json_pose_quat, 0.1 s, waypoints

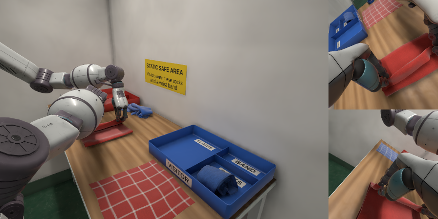R 437 5 68, -1 22 -97, -2 97 22, 0, tips 22 45 153, 30 64 155, 5 61 153. L 618 7 69, -1 23 -97, -2 97 23, 0, tips 22 -44 153, 31 -61 155, 6 -62 153. Base. Camera 298 -887 477, 54 76 -36, 82 -57 1
{"right": {"position": [0.437, 0.005, 0.068], "rotation": [0.003, 0.009, -0.994, -0.112], "gripper": 0.000, "thumb": [0.022, 0.045, 0.153], "index": [0.030, 0.064, 0.155], "middle": [0.005, 0.061, 0.153]}, "left": {"position": [0.618, 0.007, 0.069], "rotation": [0.004, 0.009, -0.993, -0.114], "gripper": 0.000, "thumb": [0.022, -0.044, 0.153], "index": [0.031, -0.061, 0.155], "middle": [0.006, -0.062, 0.153]}, "base": [0.000, 0.000, 0.000]}

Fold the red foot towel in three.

{"right": {"position": [0.435, -0.006, 0.058], "rotation": [0.003, 0.009, -0.991, -0.131], "thumb": [0.025, 0.077, 0.140], "index": [0.028, 0.040, 0.144], "middle": [0.006, 0.054, 0.149]}, "left": {"position": [0.621, -0.007, 0.059], "rotation": [0.003, 0.009, -0.991, -0.133], "thumb": [0.025, -0.077, 0.140], "index": [0.028, -0.040, 0.145], "middle": [0.007, -0.055, 0.149]}, "base": [-0.001, 0.000, 0.000]}
